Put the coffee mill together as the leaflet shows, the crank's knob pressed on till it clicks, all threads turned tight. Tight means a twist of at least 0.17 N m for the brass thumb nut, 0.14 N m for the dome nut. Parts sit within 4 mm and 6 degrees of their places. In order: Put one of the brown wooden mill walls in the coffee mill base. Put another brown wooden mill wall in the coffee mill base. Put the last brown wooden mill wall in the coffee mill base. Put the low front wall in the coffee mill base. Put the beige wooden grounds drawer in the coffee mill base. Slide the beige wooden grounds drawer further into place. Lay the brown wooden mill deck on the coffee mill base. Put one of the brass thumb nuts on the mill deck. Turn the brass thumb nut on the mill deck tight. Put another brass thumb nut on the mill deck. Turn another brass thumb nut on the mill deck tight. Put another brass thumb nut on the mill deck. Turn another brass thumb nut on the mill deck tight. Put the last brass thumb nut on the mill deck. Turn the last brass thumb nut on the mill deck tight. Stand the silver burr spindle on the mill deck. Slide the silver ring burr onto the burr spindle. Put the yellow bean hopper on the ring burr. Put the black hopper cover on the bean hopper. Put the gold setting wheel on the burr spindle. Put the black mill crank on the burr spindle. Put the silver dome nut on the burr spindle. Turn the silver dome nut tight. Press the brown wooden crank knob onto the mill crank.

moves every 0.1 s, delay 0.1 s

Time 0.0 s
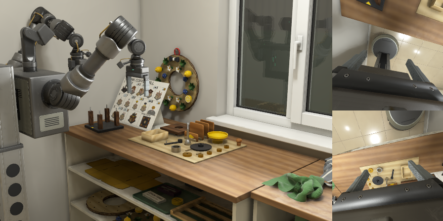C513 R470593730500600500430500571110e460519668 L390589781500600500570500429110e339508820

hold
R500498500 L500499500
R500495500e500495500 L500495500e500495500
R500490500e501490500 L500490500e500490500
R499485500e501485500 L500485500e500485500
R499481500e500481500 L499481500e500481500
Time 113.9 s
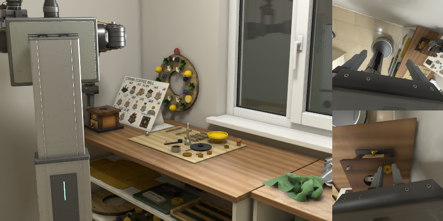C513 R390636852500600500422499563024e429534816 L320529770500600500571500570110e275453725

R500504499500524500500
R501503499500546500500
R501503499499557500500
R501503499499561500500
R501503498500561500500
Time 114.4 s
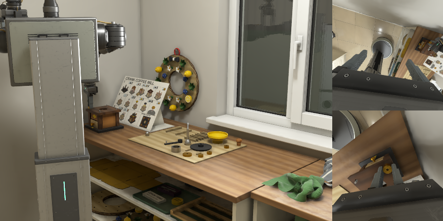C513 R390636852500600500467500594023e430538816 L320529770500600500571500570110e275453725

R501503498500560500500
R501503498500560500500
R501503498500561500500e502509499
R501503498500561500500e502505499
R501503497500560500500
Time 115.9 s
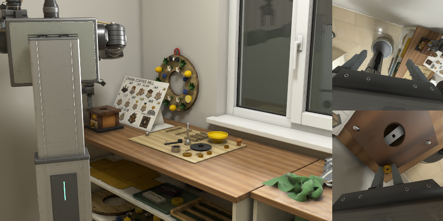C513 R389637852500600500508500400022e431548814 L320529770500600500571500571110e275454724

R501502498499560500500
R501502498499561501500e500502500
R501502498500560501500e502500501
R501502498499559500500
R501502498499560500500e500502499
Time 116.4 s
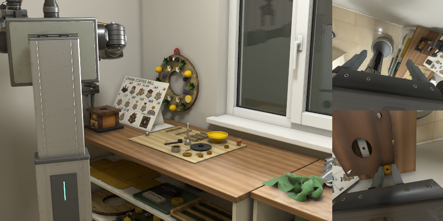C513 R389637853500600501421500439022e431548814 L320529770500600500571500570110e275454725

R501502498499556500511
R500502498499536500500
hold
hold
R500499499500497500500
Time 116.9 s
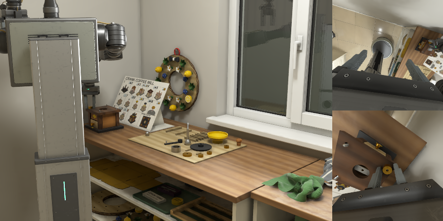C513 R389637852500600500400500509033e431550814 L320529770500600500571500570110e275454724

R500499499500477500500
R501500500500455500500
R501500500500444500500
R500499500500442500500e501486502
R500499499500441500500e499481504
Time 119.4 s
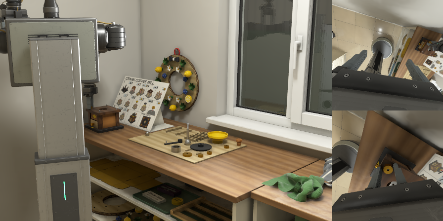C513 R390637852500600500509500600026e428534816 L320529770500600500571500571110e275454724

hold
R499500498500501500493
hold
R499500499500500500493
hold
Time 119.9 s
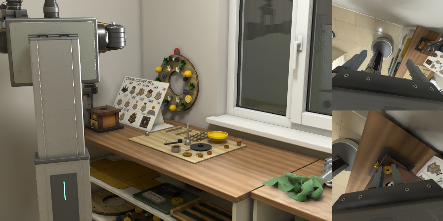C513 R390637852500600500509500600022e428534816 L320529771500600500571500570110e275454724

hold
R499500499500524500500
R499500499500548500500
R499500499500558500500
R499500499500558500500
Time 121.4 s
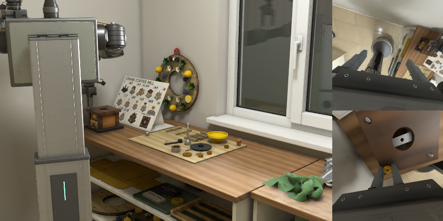C513 R389637852500600500535500406022e432548815 L320529771500600500571500571110e275454724

R501500499500558500500
R501500499500558500500e500500500
R501500498500558500500e501498501
R501500498500559500500
R501500498500558500500e501500500
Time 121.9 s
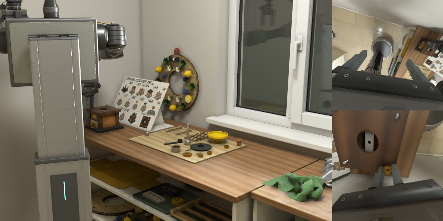C513 R389637852500600500434500425022e432549814 L320529771500600500571500570110e275454724

R501500498500558500500
R501500497500557500500e502500500
R501500497500553500511
R501500497500534500500
hold
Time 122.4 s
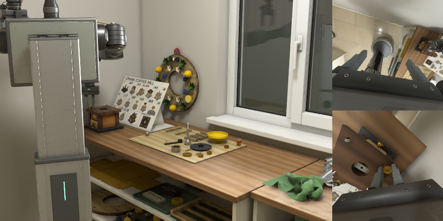C513 R390637852501600500400501508033e432550814 L320529771500600500571500570110e275454724

R500499500500502501500
R500500500500496500500
R500500500500476500500
R499500500500455500500
R500499501500445500500
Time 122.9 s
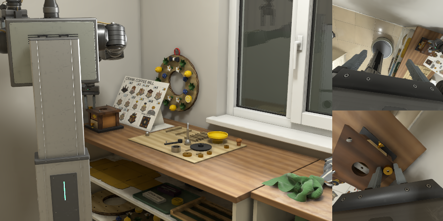C513 R390637852500600500403500476033e432548814 L320529770500600500571500570110e275454724

R500499500500442500500e497488503
R500500499500442500500
R500500500500441500500
R500500500500442500500
R500499500500443500500
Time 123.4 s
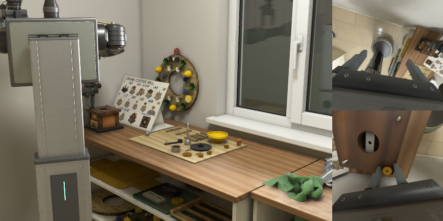C513 R389637852500600500465500406033e431544815 L320529770500600500571500571110e275454724

R500500499500442500500e496485502
R500499500500441500500
R500499500500443500500
R500500500500442500500
R500500500500442500500
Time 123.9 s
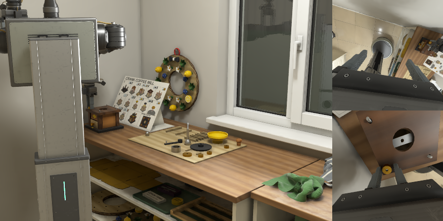C513 R389637852500600500573500431033e429536816 L320529770500600500571500571110e275454724

R500500500500442500500e499496499
R500499500500442500500e502502499
R501500500500442500500e501501500
R500500500500442500500e501500499
R499500500500442500500e500500499
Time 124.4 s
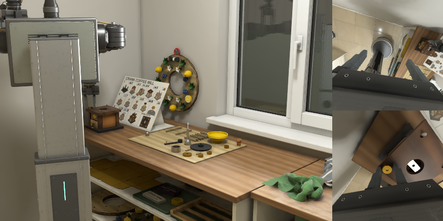C513 R389637852500600500595500532033e428535816 L320529770500600500571500570110e275454724

R500500500500443500500e500500500
R500499500500442501500e502499501
R500500500500442500500e500499500
R500500500500445500493e500499499
R500500499500465500500
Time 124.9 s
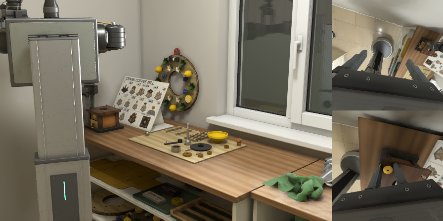C513 R389637852500600500520500598033e428535816 L320529770500600500571500570110e275454724

hold
R500500500500498500493
R500500500500500500493
R500500499500500500493
hold
R500500499500500500493
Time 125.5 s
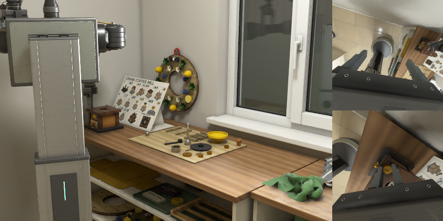C513 R390637852500600500509500600023e428534816 L320529770500600500571500570110e275454724

hold
hold
R499500499500524500500
R499500499500548500500
R499500499500558500500
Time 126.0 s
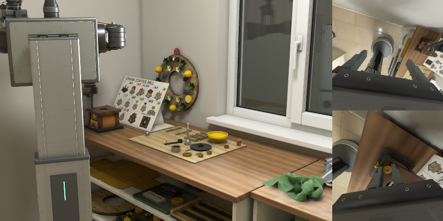C513 R390637852500600500531500595022e429536816 L320529770500600500571500570110e275454724

R499500499500559501500
R500500499500559501500
R500500499500558500500
R500500499500559500500
R500500500500558500500
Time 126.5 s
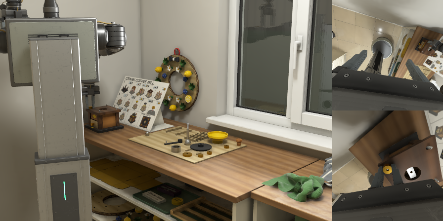C513 R389637852500600500598500519022e431543815 L320529770500600500571500571110e275454724

R500500500500559500500e501506498
R501500500500558500500e502500499
R501500500500558500500
R501499499500559500500
R501499499500558500500
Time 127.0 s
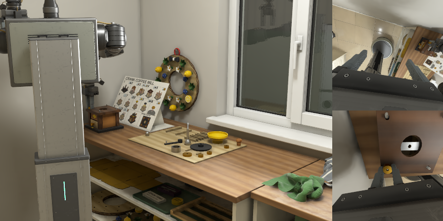C513 R389637852500600500571500429022e431546815 L320529770500600500571500571110e275454724

R501499499500558500500e502506498
R501499499500559500500e501502499
R501499499500559500500e501499500
R501499498500558500500
R501499498500557500500e502500500
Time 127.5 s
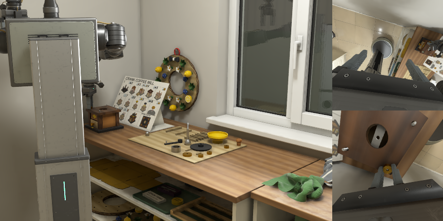C513 R389637852500600500461500408022e432549814 L320529771500600500571500571110e275454724

R501499498500558500500e501497501
R501499498500558500500
R501499498500558500500e502501500
R501499498500554500511
R501499497500534500500
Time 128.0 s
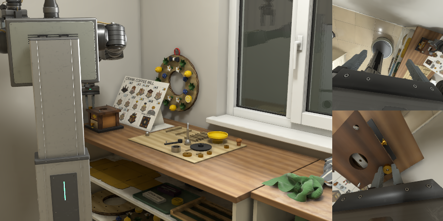C513 R389637852500600500401500489022e432549814 L320529771500600500571500570110e275454724

R500499498500513500500
hold
R500500500500496500500
R500500501500476500500
R500500501500455500500
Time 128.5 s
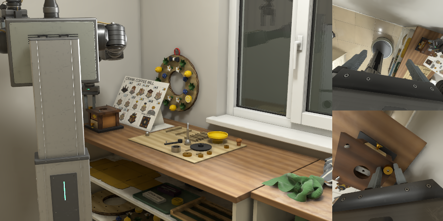C513 R389637852500600500400500503033e432549814 L320529770500600500571500570110e275454724

R500500500500444500500e498487503
R500499499500442500500e498481504
R500499499500442500500
R500500500500442500500
R500500500500442500500
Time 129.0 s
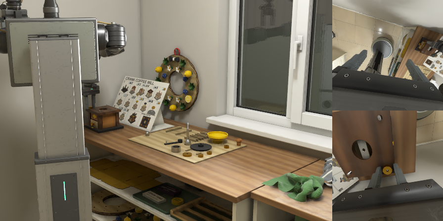C513 R389637852500600500446500416033e431542816 L320529770500600500571500571110e275454724

R500499500500443500500
R500500500500443500500
R500500500500442500500
R500500500500442500500e493485501
R500499500500442500500e496489500
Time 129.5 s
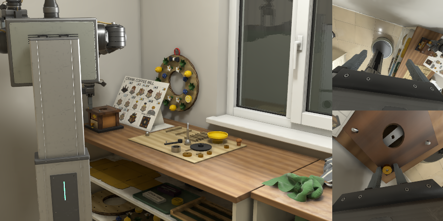C513 R389637852500600500547500412033e429536816 L320529770500600500571500570110e275454724

R500499499500442500500
R500500500500443500500e500499499
R500500500500443500500e501502499
R501500500500442500500e501501500
R500500500500442500500e501501499
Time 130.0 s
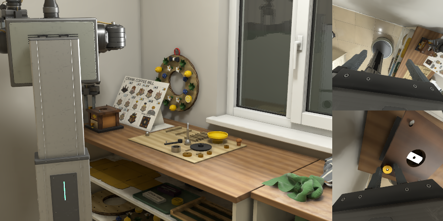C513 R389637852500600500600500499033e428534816 L320529770500600500571500570110e275454724

R500500500500441500500e500501500
R500500500500442500500e501500499
R500500500500442500500e501500499
R500500500500442500500e501500499
R500500500500446500493e500500500
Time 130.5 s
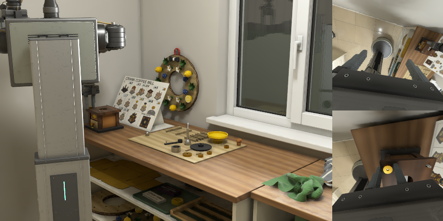C513 R389637852500600500549500587033e428535816 L320529770500600500571500571110e275454724

R500499500500466500500
R500500499500487500500
R500500499500498500493
hold
R500500499500500500493
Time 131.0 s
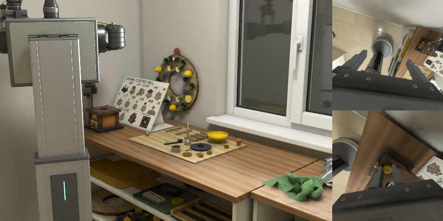C513 R390637852500600500509500600024e428534816 L320529771500600500571500570110e275454724

hold
R500500499499500500493
hold
hold
R500500499500524501500
R500500499500547501500
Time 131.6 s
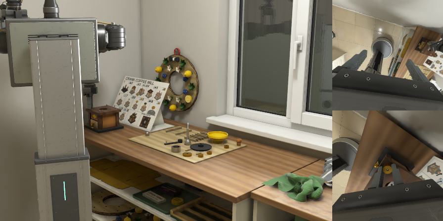C513 R390637852501600500513500599023e429535816 L320529770500600500571500570110e275454724

R500500499500556500500
R500500499500557500500
R500500499500558500500
R500500499500558500500
R500500499500558500500
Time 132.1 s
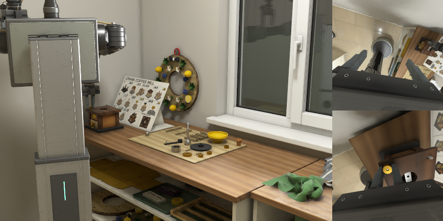C513 R389637852500600500591500541023e431542816 L320529770500600500571500570110e275454724

R500500499500558500500
R500500499500558500500e501506498
R501500499500557501500e502501501
R501500499500557500500
R501500499500557500500e500501500
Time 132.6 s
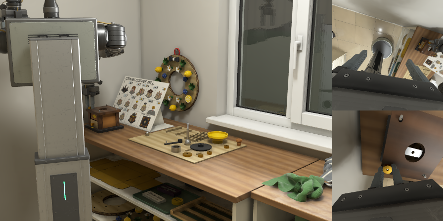C513 R389637852500600500580500440023e432545815 L320529770500600500571500571110e275454724

R501500499500557500500
R501500499500557500500
R501500499500556500500
R501500499499557500500e500505498
R501500499499557500500e499501499
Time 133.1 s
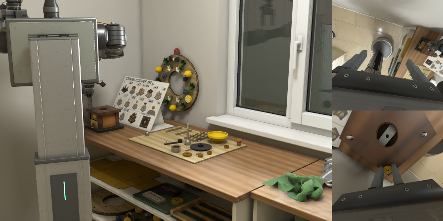C513 R389637852500600500488501401023e432548814 L320529771500600500571500570110e275454724

R501500499500555500500e501499500
R501499498500545500500
R501499498500534500500e501500500
R501499498500529500500
R501499498500527500500
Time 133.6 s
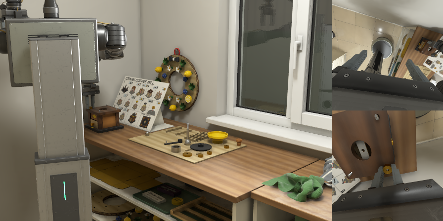C513 R389637852500600500422501438023e432548814 L320529771500600499571500571110e275454724

R501499498500517500500
R501499498499507500500
hold
hold
R501499499500501500511
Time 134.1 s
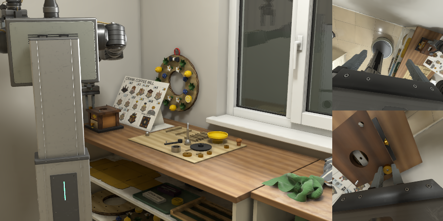C513 R389637852500600500409500459023e432549814 L320529771500600500571500571110e275454724

hold
hold
R500499499
hold
hold
hold
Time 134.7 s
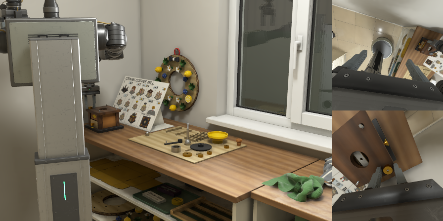C513 R390637852500600500408500460034e432549814 L320529770500600500571500570110e275454724

R500500500
Re501496501
R500496500
R501491500
R505485498500498500500e511484504
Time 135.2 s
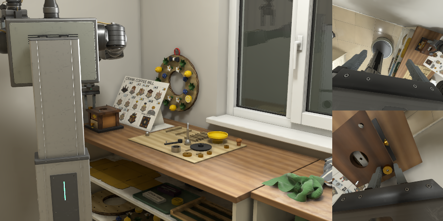C513 R389636852500600500408500460034e432547815 L320529770500600500571500570110e275454724

R511480495500496500500e521479505
R522480490500492500500e534477505
R534486485500488500500e544476504
R544493480499485500500e551477500
R549497477499483500500e555483495
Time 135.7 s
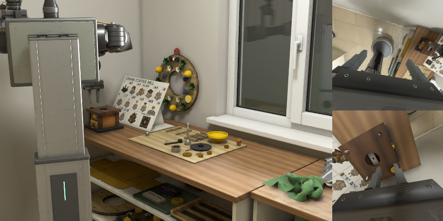C513 R401628847500600501415501447034e451536817 L320529770500600500571500570110e275454724

R553500475499481500500e557488491
R553502474499481500503
R553502474500481500500
R553502474500481500505
R556504472500480500500
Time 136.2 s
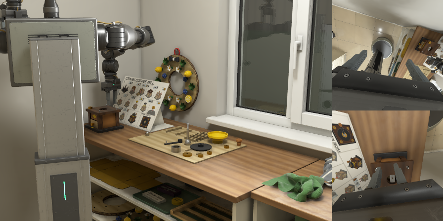C513 R429628834500600501438500421039e482532810 L320529770500600500571500570110e275454724

R559505470499478500500
R560505468499478500500
R561506468500478500500e552496461
R561507467500478500500
R560506467500478499500
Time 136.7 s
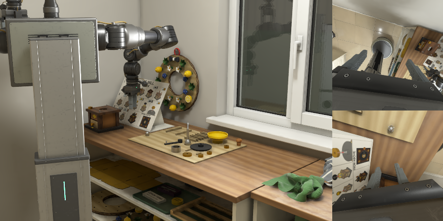C513 R458631820500600500470500405039e505531796 L320529770500600500571500570110e275454724

R560507466500477499500
R559508467500477500500
R560509466500477500500
R559509465500478500500
R558509465500478499500
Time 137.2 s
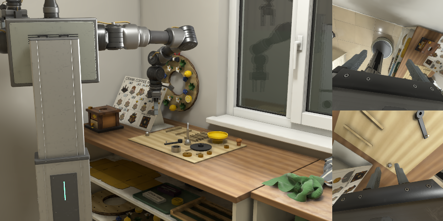C513 R494635802500600500515500401039e531531763 L320529770500600500571500570110e275454724

R559510464500477499500
R558509464500477500500
R558509464500477500500e510497452
R558509464500477500500e507497458
R557510463500477499500e504498465
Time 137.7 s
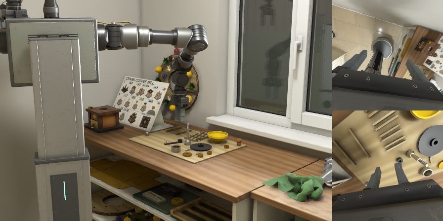C513 R526640783500600500554500416039e539530737 L320529770500600500571500570110e275454724

R557509462500477499500
R556509462500478500500
R557511461500478500500
R554512464500478499500e500500495 Le500500500
R549514466500480499500
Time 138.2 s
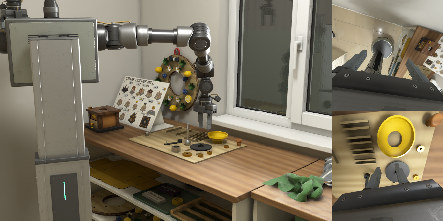C513 R557646763500600500583500444039e540528728 L320529770500600500571500571110e275454724

R541515472501484499500
R530510483501489499500e498499524
R515506491500494499500e498494535
R505506493499496500500e497499533
R505506495500497500500e496505523
